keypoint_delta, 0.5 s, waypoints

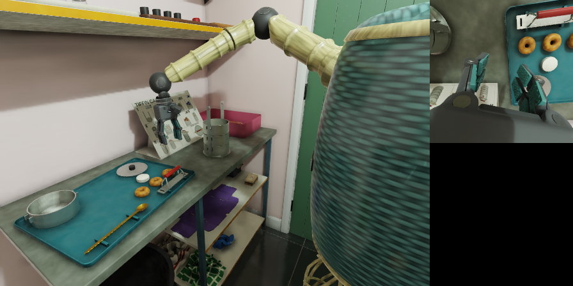R -200 332 909, 8 100 -3, -77 4 -64, 59. Base. Camera 471, -1 37 93, 100 3 0

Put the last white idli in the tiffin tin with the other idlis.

R403580374498500507551493466 B500500500
